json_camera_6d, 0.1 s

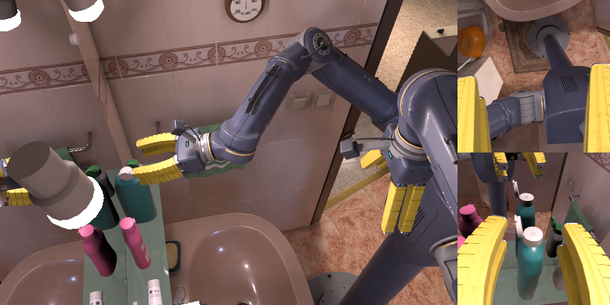R -207 23 869, -96 20 19, -4 -78 63, 60. L 285 82 694, 0 63 78, -3 -78 63, 110. Camera 943, 0 -63 -78
{"right": {"position": [-0.207, 0.023, 0.869], "rotation": [-0.275, -0.597, -0.753, -0.040, -0.776, 0.630], "gripper": 0.060}, "left": {"position": [0.285, 0.082, 0.694], "rotation": [-0.999, 0.028, -0.017, -0.033, -0.777, 0.628], "gripper": 0.110}}

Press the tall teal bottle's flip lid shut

{"right": {"position": [-0.214, 0.023, 0.870], "rotation": [-0.275, -0.598, -0.753, -0.039, -0.776, 0.630], "gripper": 0.060}, "left": {"position": [0.285, 0.082, 0.695], "rotation": [-0.999, 0.028, -0.017, -0.032, -0.777, 0.628], "gripper": 0.110}}
